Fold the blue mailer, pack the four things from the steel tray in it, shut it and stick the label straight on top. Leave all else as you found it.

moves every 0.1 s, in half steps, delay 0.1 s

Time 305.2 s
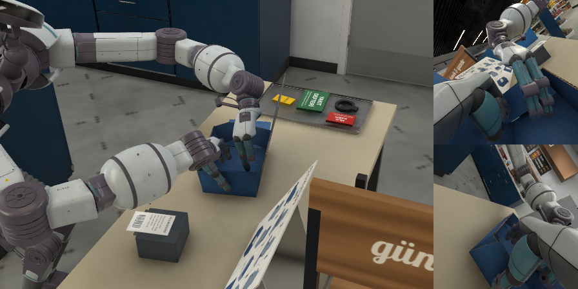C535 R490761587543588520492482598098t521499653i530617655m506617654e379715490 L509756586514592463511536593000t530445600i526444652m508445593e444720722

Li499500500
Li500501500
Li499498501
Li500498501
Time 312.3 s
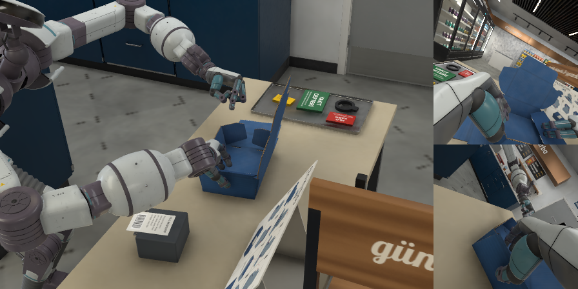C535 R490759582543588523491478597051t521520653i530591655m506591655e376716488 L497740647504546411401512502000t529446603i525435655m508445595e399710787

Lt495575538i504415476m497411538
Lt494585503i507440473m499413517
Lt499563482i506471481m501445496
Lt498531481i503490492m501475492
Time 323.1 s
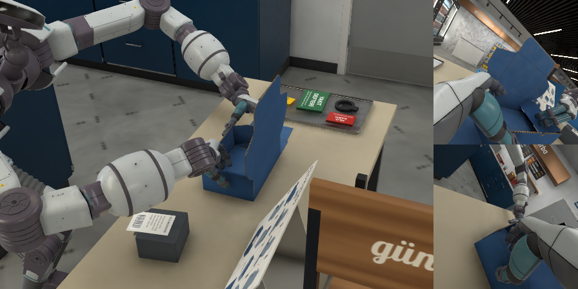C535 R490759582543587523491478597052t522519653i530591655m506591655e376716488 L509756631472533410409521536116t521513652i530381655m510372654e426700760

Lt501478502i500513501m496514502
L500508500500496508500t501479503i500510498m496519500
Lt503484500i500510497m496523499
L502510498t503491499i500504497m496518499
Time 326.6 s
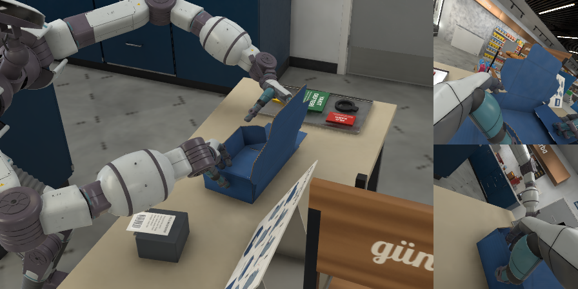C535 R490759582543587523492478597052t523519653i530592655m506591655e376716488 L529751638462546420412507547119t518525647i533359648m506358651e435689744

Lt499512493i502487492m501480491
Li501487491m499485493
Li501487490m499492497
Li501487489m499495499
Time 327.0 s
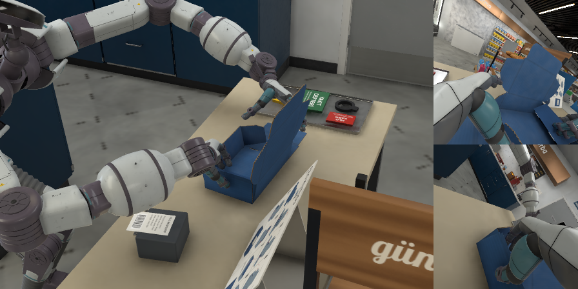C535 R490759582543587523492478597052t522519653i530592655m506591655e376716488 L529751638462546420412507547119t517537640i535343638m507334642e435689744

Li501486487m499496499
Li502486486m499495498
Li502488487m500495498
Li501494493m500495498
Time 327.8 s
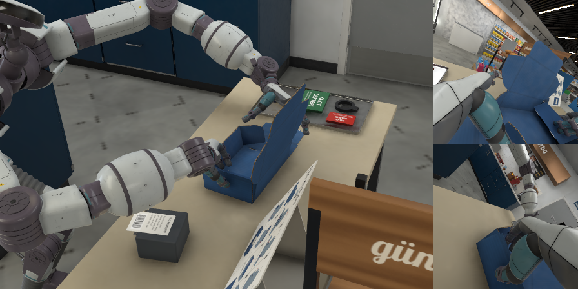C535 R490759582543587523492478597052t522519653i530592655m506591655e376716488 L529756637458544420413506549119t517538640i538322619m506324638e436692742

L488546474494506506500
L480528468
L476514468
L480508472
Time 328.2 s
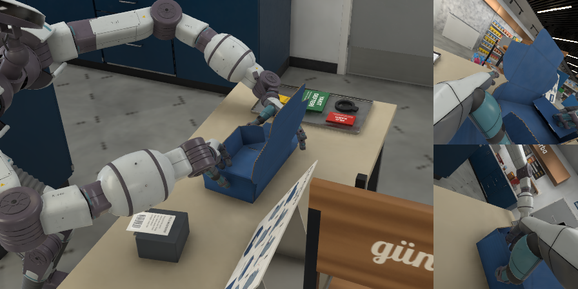C535 R490759582543588523492478597052t522519653i530592655m506591655e376716488 L526764632454539420415505552119t517538640i538323620m506324638e439701738

L486504476
L490502480
L488502480
L490500482
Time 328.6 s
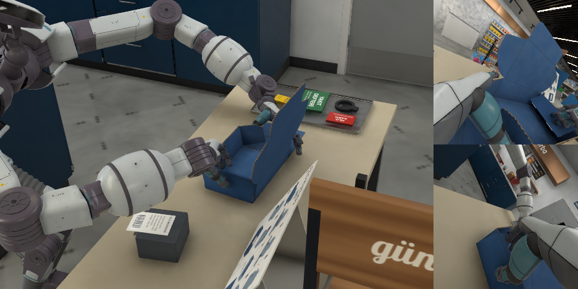C535 R490759582543587523492478597052t522519653i530592655m506591655e376716488 L523765627454539420415505552119t517538640i538323620m506324638e439701738

L492498486t499499500
Lt496497501
Lt494496501
L500502496t496498501
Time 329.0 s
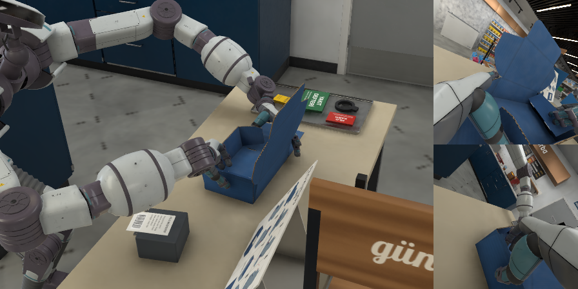C535 R490759582543588523492478597053t522518653i530591655m506591655e376716488 L521765625453539421415505552119t514538639i538323620m506324638e439701738

Lt499499501
hold
Lt497498501
L494502496500496500500t495497501
L490502494500492500500
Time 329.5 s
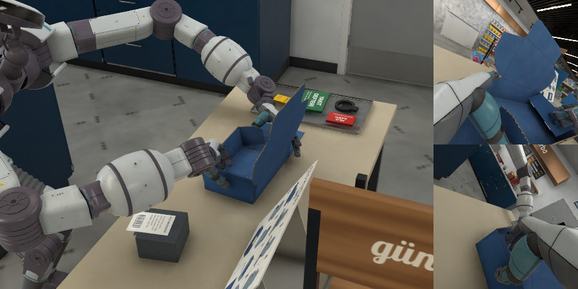C535 R490759581543588523492478597053t522518653i530591655m506591655e376716488 L521765625453539421415504552119t512537639i538323620m506324638e439701738

Lt497497501
hold
Lt501499501
Lt503500501
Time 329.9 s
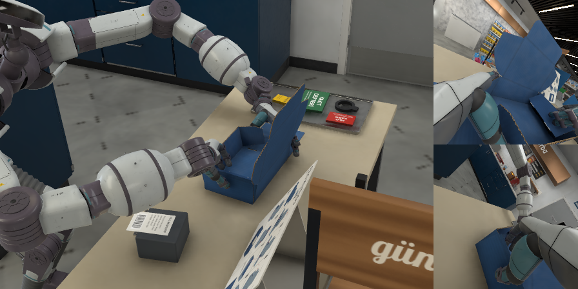C535 R490759582543588523492479597053t522517653i530590655m506591655e376716488 L520765625455539419413504550119t506535639i538323620m506324638e438700740

hold
Lt506500501i497508510m500515510
Lt509490507
Lt507481511i497511511m500513508
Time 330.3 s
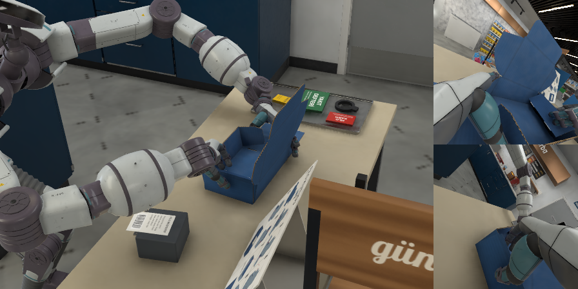C535 R490759581543588523492479597054t522517653i530590655m506591655e376716488 L520765625455539420414504550119t509536639i536326624m506332644e438700740

Li498516514m500508503
Li499516514m499506502
Li499515511m499506501
Li499510507m499506501
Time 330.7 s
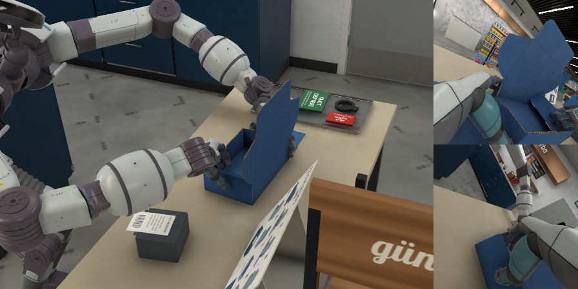C535 R490759581543588522492479597056t523515654i530590655m506591655e376715487 L521765625456539419413505549119t511526646i534339636m506342649e438701740

Li500509506m499506501
Li500507504m500508502
hold
hold
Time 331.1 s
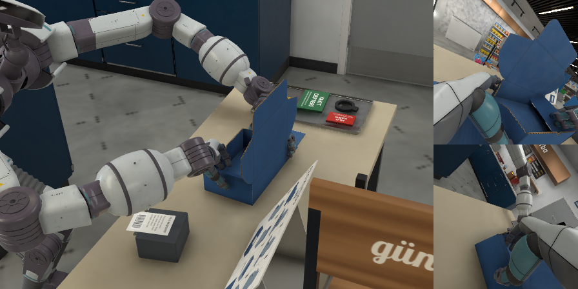C535 R490759581543588522492479597056t523515654i530590655m506591655e376715487 L521765625457539419413505549119t511527645i534342638m505346649e438701741

hold
hold
R504502502500512504500
R508502500498526508500
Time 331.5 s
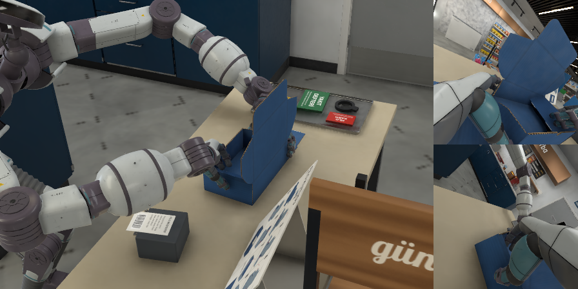C535 R490759581543588522493479597056t523515654i530590655m506591655e376715487 L521765625457539419413505549119t511527645i534342638m506346649e438701741

R510502498496534510500
R508502498496534510500
R508500496496536510500
R508500496498534510500e500454498
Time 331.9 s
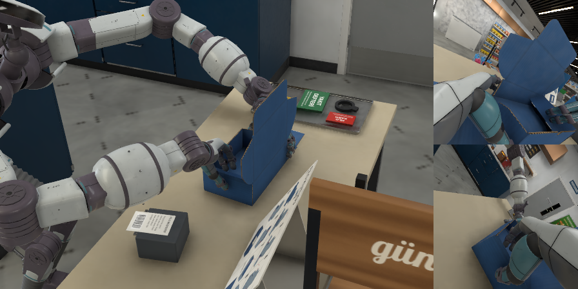C535 R492759580540591510517482597053t521518653i530590655m506591655e375710486 L521765625457539419413505549119t513527645i534342638m506347649e438701741

R506498496498522506500
hold
R500500500
hold
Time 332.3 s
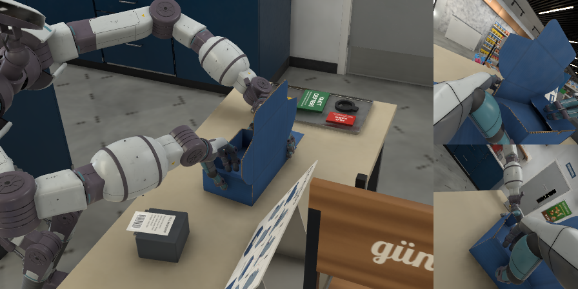C535 R492759579537593504530484594051t521519653i530591655m506591655e375703486 L520765624456539419413505549119t514527646i534342638m506347649e438701741

hold
hold
hold
R498502502
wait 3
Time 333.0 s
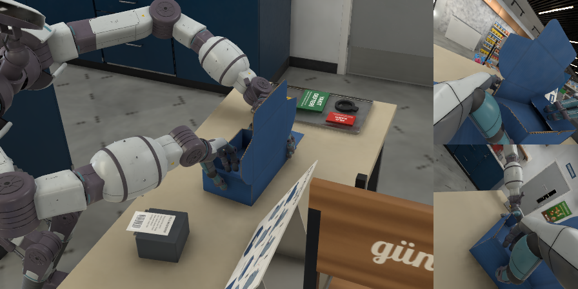C535 R492759579537593504530484594051t521519653i530591655m506591655e375703486 L520765624456539419413505549119t514527646i535342638m506347649e438701741

R502504500492506508500t502507499i499497499m500498499
R504506496486514514500
R506506496484516512500t502507499i500495499m500497499
R504508494486516508500t501506500
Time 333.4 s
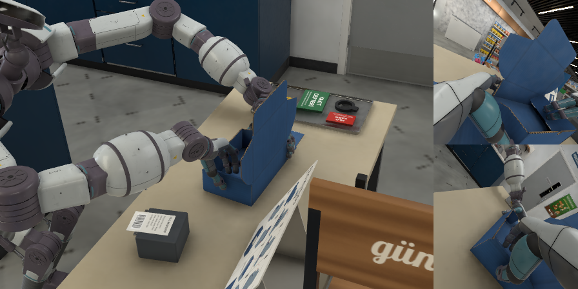C535 R492760579532595497536491593046t522523653i529589654m506590654e378700488 L520765624456539419413505549119t514527646i535342638m506347649e438701741

R502512494490514502500t501505500i500496500m500498500
R500516494494512498500i500496500m500498500
R498522494494506492500t501504500i500496500 L500500500
R496524496494502488500t500504499i500496499m500497500
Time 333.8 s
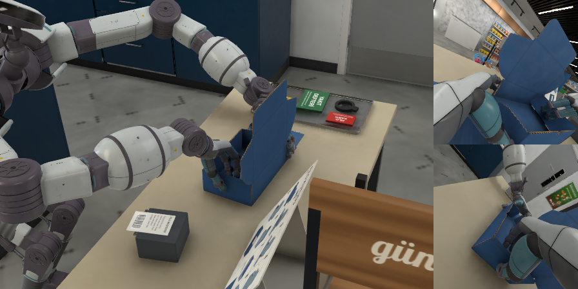C535 R492762577530595488545497589039t523527653i530585654m506587654e379696489 L520765624456539419413505549119t514527646i535342638m506347649e438701740

R494524496494500486500t499504499e486500490
R494520496496498486500t499504500i500497500m500497500e484502488
R496512498t499503500i500497500
Rt500504500i500496500m500498500
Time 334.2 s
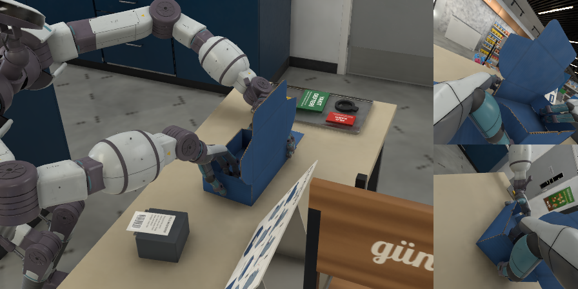C535 R492766576539591485544496590032t522531652i530583654m506584654e377696488 L520765624456539419413505549119t513527646i535342638m506347649e438701741

Rt500506499i500494499m500497500
R500502498500500500500t500507499i500493499m500496500
Rt500508499i500493499
Rt501509498i500492498m500497499
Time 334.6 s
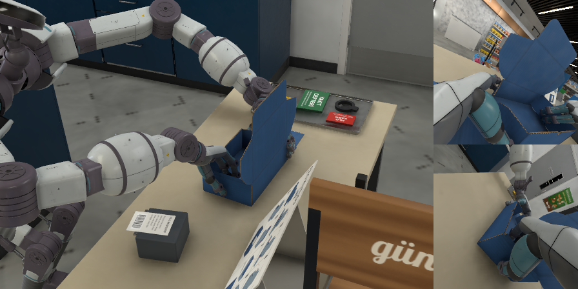C535 R491766576539591485544496590027t522533652i530581654m506580654e376697487 L520765624456539419413505549119t513527646i535342638m506347649e438701741

Rt501510498i500490498m500497499
Rt501512497i500489497m500497499
Rm500497500
Rt501513497i500489497
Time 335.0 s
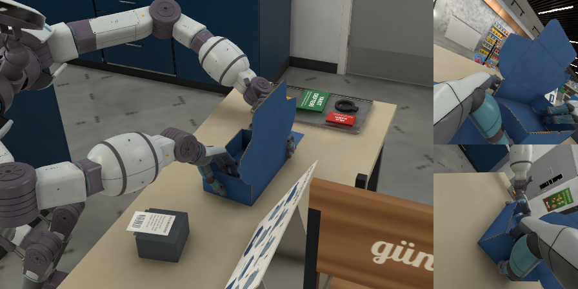C535 R491766576539591485544496590024t522534652i530580654m506577653e376697487 L520765624456539419413505549119t513527646i535342638m506347649e438701741

Rt502514497i500488497m500498500
Rt502515496i499487496m500497499
Rt502517496i499486496
Rt502518496i499486496m500496499
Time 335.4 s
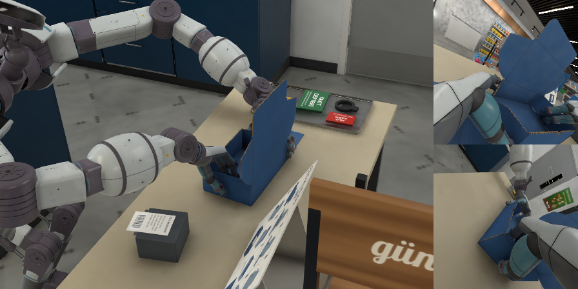C535 R491767576539591485544496590022t522535652i530579654m506576653e376697487 L520765624456539419413505549119t513527646i534342638m506347649e438701741

Rt503518495i500485496
Rt503519495
Rt503520494i500484495
Rm501496498
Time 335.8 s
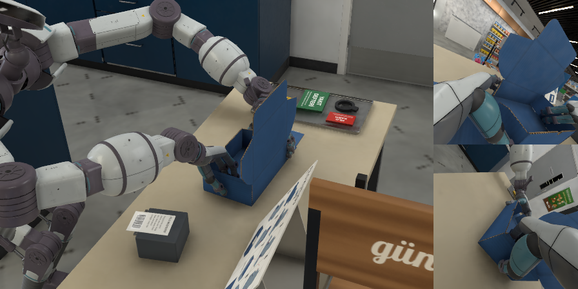C535 R491767576539591485544496590020t522536652i530578654m506575653e376697487 L520765624456539419413505549119t513527646i534342638m506347649e438701741

R500502500t503521493i499484494
R492506494500504498500t504522493i499483494
R488508490498506496500t504522493m500495498
R488506490t505522494i500481494m500494498
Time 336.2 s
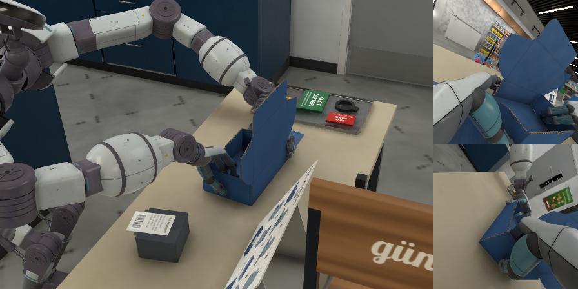C535 R491767575540590484545496589017t521539651i529578654m506575653e376697487 L520765624456539419413505549119t513527646i535343638m506347649e438701741

Rt506520494i500480493m500492497 Li499497499m499499502
R498504496t506521494i500479493m500491497 Li498498500m499500503
R498504496t506521493i499478492m500490496 Li498497498m498501503
R498502496t506523492i499478491 Li498497497m498505503
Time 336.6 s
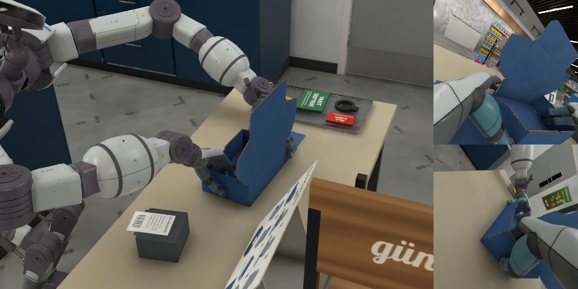C535 R490767575540590483546496589013t521542651i530576654m506574653e374697486 L520765624456539419413505550119t513524647i533340637m506343650e438701740

R498502496t507523492i499477491m501490496 Li500496497m498509503
Rt507524492i500476491 Li501499500m498507502
Rt507525491m501489496
Rt508526490i500475490
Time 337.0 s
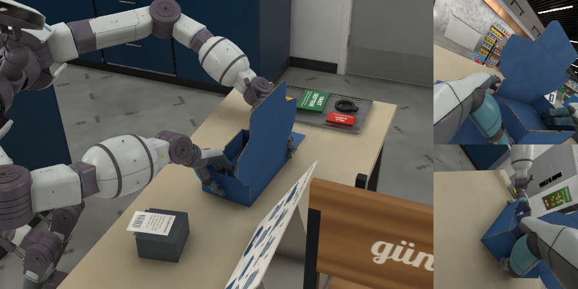C535 R489767574540590483546496589011t520543651i530575655m506574653e374697486 L520765624456539419413505550119t514524647i533337635m505343649e438701740

hold
Rt508527490i499475489m500489495
hold
Rt508528489i499474488m500488494
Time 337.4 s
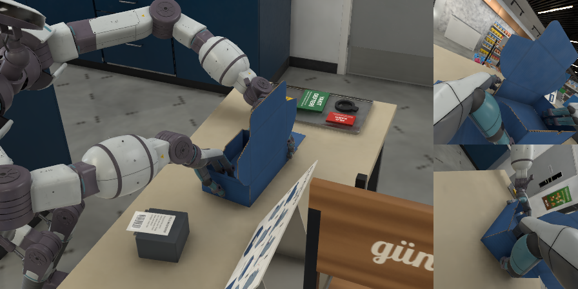C535 R489767574540590483546496589010t521544651i530574655m506573654e374697485 L520765624456539419413505550119t514523647i534338635m505343649e438701740

hold
Rt508529488i498473488
hold
hold
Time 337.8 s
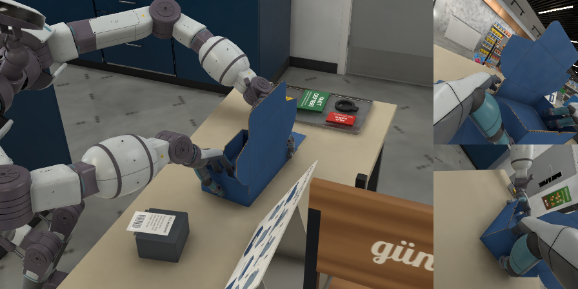C535 R489767574541590483547496588005t526545651i541570654m506569652e374697485 L520765625456539419413505549119t514523647i534338635m504344650e438701741

R498508502i487477489m500493497 L520494536e498490502
R496510502502500502500 L534484572e494486510
R496510500500502502500 L525462592i501501501m502500499e480474534
R498512500t507527489i504480491m501491496 L496442584e470460552
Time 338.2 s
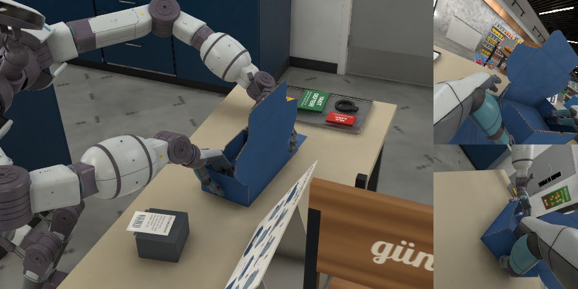C535 R489767574540590483547496588004t523546651i525570653m505570652e373697485 L524763634456539419413505549119t515517650i534338635m504349652e437700741

R496514500500502500500 L476426576e458446564
R496516500 L468422570500500500500e454448566
R494518500500502502500 L468422568e448458570
R494520502500504502500t506525489i503479490m501491495 L470428566e450472564
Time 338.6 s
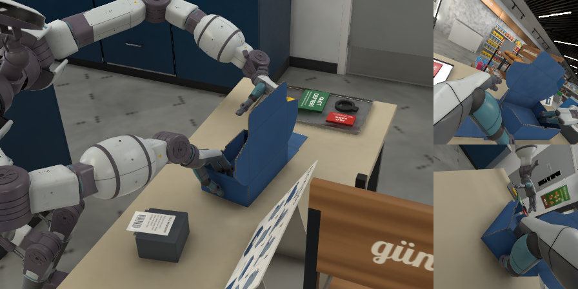C535 R489768574541590482548495588003t523547650i526570653m505570652e373698485 L519748649457539419413505549119t515517650i534339636m506347650e430691754

R494522502 L482454544e468486540
R494524500t503527488i501480491m501493497 L494484516
hold
L504504496
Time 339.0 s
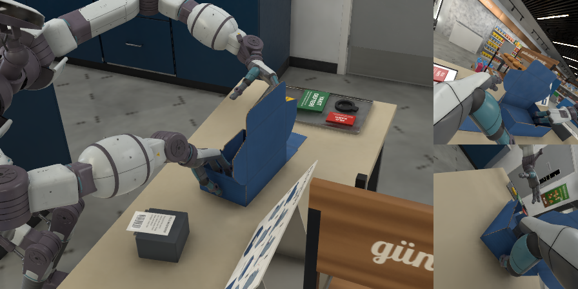C535 R487768574541589482550495587003t523547650i530570653m506570652e373698485 L516740657457539419413505549119t515517650i534339636m506346650e423687763

hold
R502524498500502502500
hold
hold
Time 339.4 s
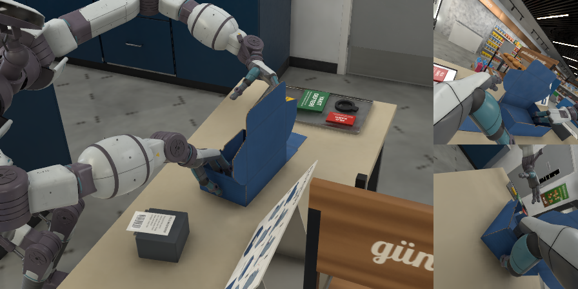C535 R487768574541589481550495586003t523547650i529570653m506571652e373698485 L516740657456539419413505549119t515517650i534339636m506346650e423687763

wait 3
L506506498
L508506498
hold
hold
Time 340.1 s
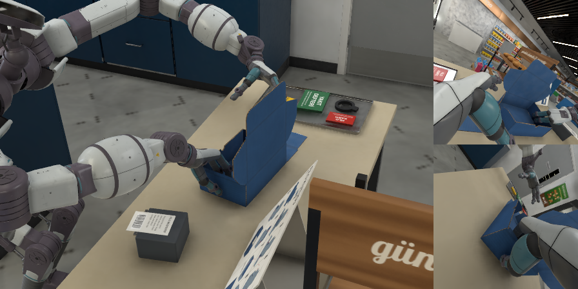C535 R487768574541589481550495586003t523547650i529570653m506571652e373698485 L516740656456539419413505549119t515517650i534339636m506346650e423687762

hold
Lt503498501i500499499
Lt535479505i500496496m500495498
Lt570444495i501494495m500485493
Lt576410472i502491491m500472484
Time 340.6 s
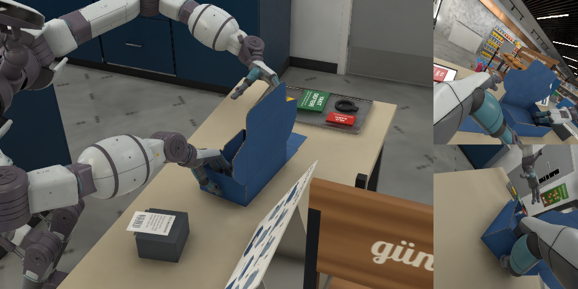C535 R487768574541589481550495586003t523547650i529570653m506571652e373698485 L516740656456539419413505549119t536507654i535337634m506344649e423687762

Lt541393448i503488487m500472480
Lt494409447m501482486
Lt474445467i501493493m501491491
Lt480477487i500502502m500497497
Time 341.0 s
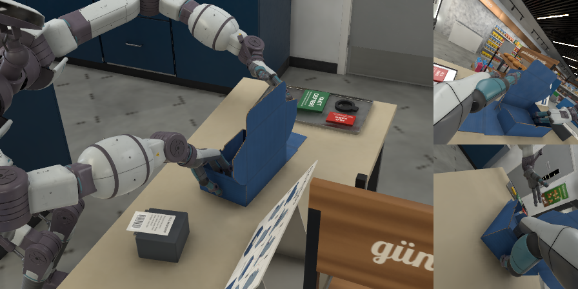C535 R487768574541589481550495586003t523547650i529570653m506571652e373698485 L516740656456539419413505549049t591388601i537324621m506313628e423687762

Lt495500504i498537524m500520516
Lt496517518i495598517m500580529
Lt486531526i493616469m501628493
Lt471536523i495580436m501612439
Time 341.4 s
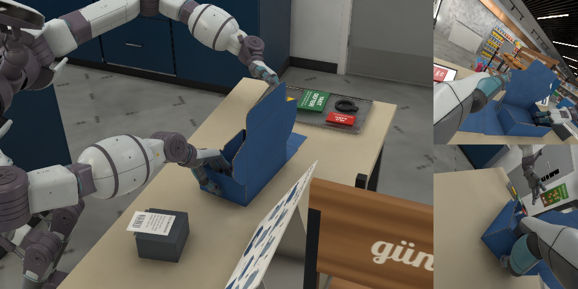C535 R487768574541589481550495586003t523547650i529570653m506571652e373698485 L516740656456539419413505549000t576386607i534395646m506365655e423687762

Lt473526516i497528445m502558432
Lt483515506
Lt495505501i500500493m500501490
Lt499503500m500499493
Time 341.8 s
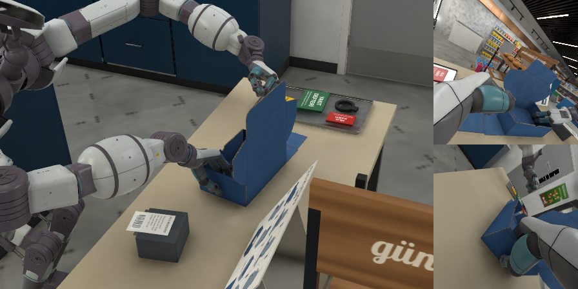C535 R487768574541589481550495586003t523547650i529570653m506571652e373698485 L516740656456539419413505549000t547417627i530448582m508452587e423687762

hold
L504502498t499502501m500499496
L506500496498498500500t499501499
L510498494496496498500t499500499
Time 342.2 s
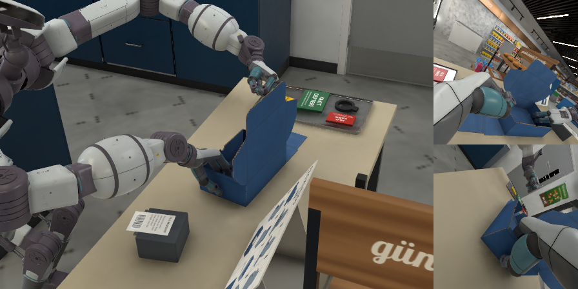C535 R487768574541589481550495586003t523547650i529570653m506571652e373698485 L516740656457539419413505549000t549420627i530448580m508450581e423687762

L514496494494494498500t498499499
L516494492492492496500e498502500
L518492490492490496500t497499500
L522490488492486496500
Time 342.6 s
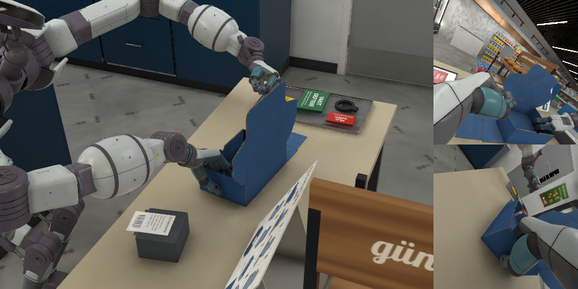C535 R487768574541589481550495586003t523547650i529570653m506571652e373698485 L519738655461536415411509545000t549421626i530448580m508450581e423688763

L526488490490484494500e500512506
L528490492490482494500e498510506
L532490492490480496500e500510504
L534490492490478498500e498512506
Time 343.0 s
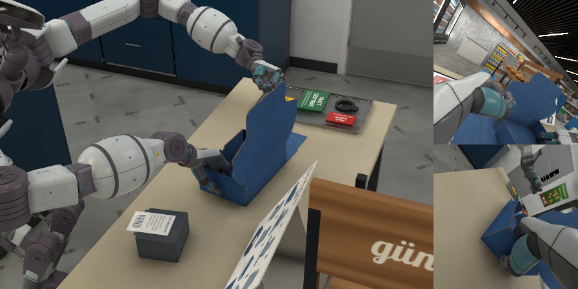C535 R487768574541589481550495586003t523547650i529570653m506571652e373698485 L524735653472532409407515534000t548421626i530448580m508450581e423689763

L534492496490476498500e496512508
L536494498492476498500e496514508
L536498500492474500500t498500500e494518510
L534508502494472504500e494516510
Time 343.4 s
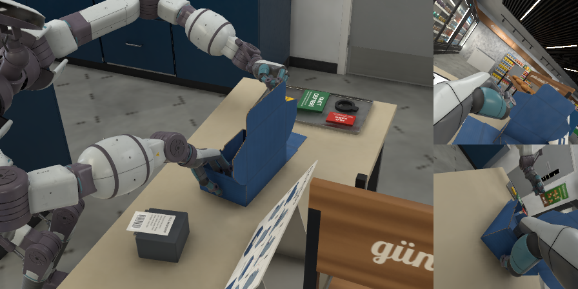C535 R487768574541589481550495586003t523547650i529570653m506571652e373698485 L531732652487526404403518518000t548421626i530448580m508450581e422691764

L534512506496472508500i500499500e492518512
L528520506500474510500e494518510
L526528506504474512500e492520512
L520534504508476514500e494520510
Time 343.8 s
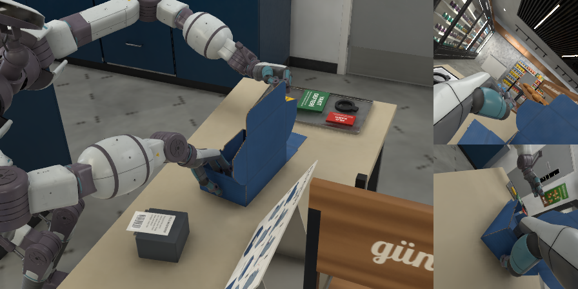C535 R487768574541589481550495586003t523547650i529570653m506571652e373698485 L538734653504524403401513500000t548422627i530447579m508450581e421694766

L514542502514478516500t499498499i500501500e496520508
L508544498520484516500e496516506
L502544492526492512500e498518502
L498540488532500508500e500512498
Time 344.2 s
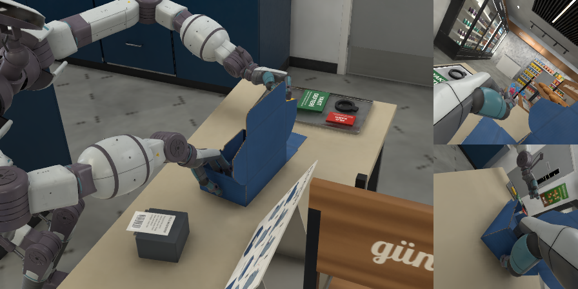C535 R487768574541589481550495586003t523547650i529570653m506571652e373698485 L540742653513535407401504487000t548421627i530447579m508450581e420697768

L496534486536506502500e508510492
L496524484540512498500e510508490
L496520482542518494500e512504486
L496512482542522490500e516502482
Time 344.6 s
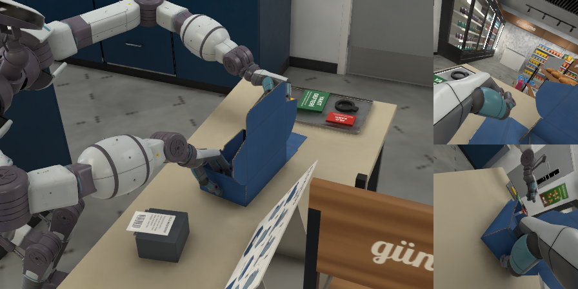C535 R487768574541589481550495586003t523547650i529570653m506571652e373698485 L538749651509557418400506493000t548421627i530447579m508450581e421700766

L498506482542526488500e518498478
L494508484544530486500e516500480
L494502484542532486500e516498478
L490504486540534486500e516504480
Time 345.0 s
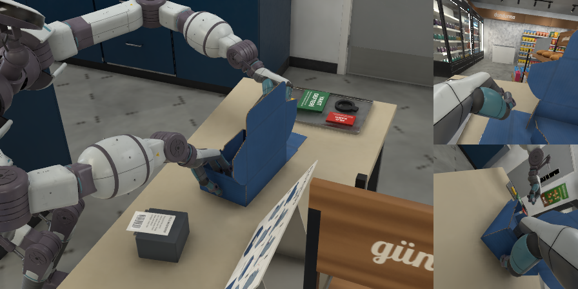C535 R487768574541589481550495586003t522547650i529570653m506571653e373698485 L536751649502578438402514515000t548421627i530447579m508450581e424700763

L490500488538538488500
L486500488536540488500
L486492488534542488500
L480492488532544488500
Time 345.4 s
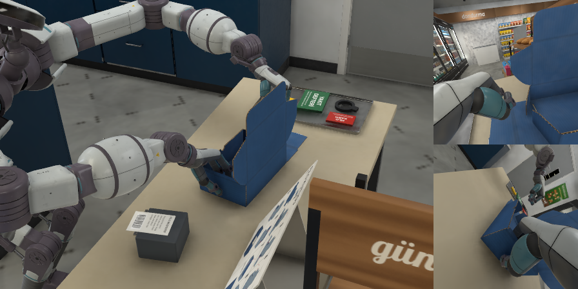C535 R487768574541590481550495586003t523547650i529570653m506571653e373698485 L533751647497592460411516543000t548421627i530447579m508450581e427700758

L480490490528544490500e514504478
L480490492526546490500e512506480
L480490492524546490500e514506478
L478490492522548490500
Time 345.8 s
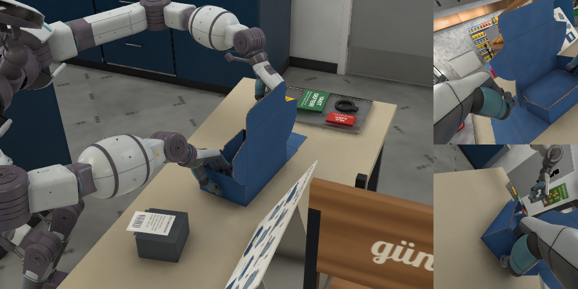C535 R487768574541589481550495586003t522547650i529570653m506571653e373698485 L528748646497598480431512571000t548421627i530447579m508450581e430700754

L480484492518548490500
L480482492516548490500
L480484492514546490500
L482482492512546490500
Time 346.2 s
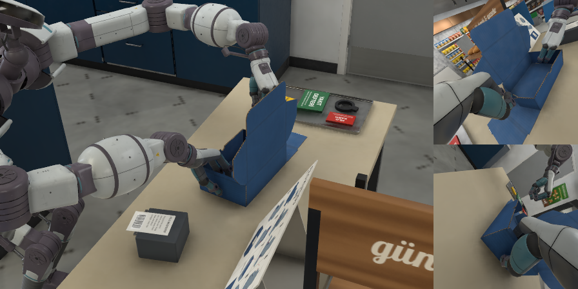C535 R487768574541589481550495586003t522547650i529570653m506571653e373698485 L523745646501600493459506591000t548421627i530447579m508450581e432701751

L484482494510546492500
L484482494508544492500
L484484494506542492500
L486486494504540492500
